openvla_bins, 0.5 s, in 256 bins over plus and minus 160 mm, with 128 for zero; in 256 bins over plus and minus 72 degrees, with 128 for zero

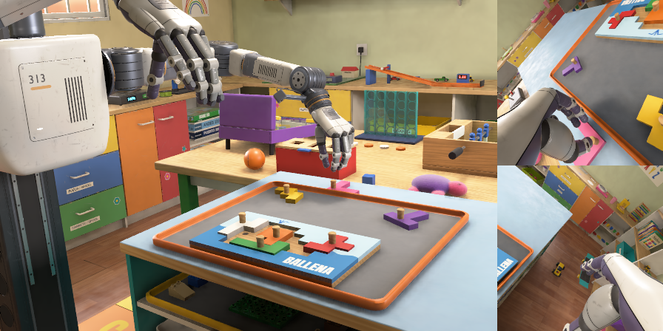R -90 -100 737, 6 96 26, 80 11 -59, 96, tips 15 -12 123, 21 106 124, 4 106 125, -13 107 122, -28 104 102. L 202 -4 1318, 6 96 26, -52 -19 83, 22, tips 15 -28 125, 23 -65 126, 6 -65 125, -10 -40 66, -21 -39 60. Camera 431, -6 -96 -26

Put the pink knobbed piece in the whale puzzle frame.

128 128 128 128 128 128 255 128 128 128 128 128 128 128 128 128 128 128 128 128 128 128 132 141 138 128 127 128 59 128 128 128 128 128 128 128 128 128 128 128 128 128 128 128
